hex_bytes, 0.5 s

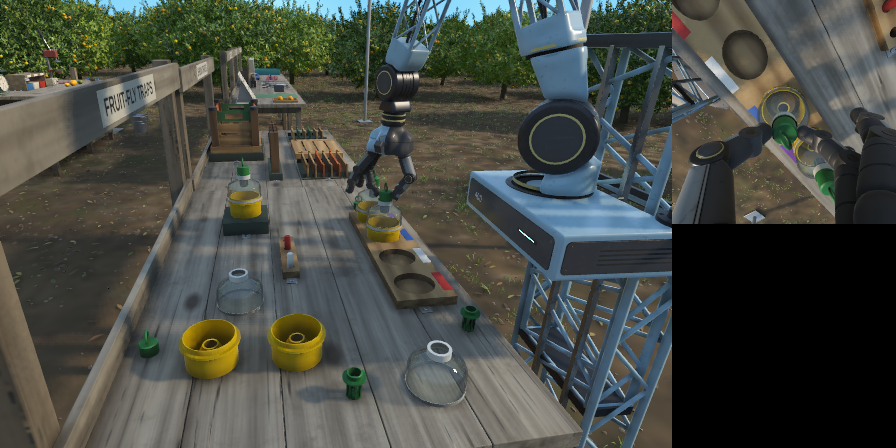R 141 362 1095, -3 100 1, -87 -3 49, 31, tips 0 -27 175, 30 95 176, 0 27 177, -30 95 176. Base. Camera 518, 1 39 92, 100 -1 0

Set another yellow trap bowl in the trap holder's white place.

800800800800800800ACA80077E81F80090176380086D81B80090276D800800800
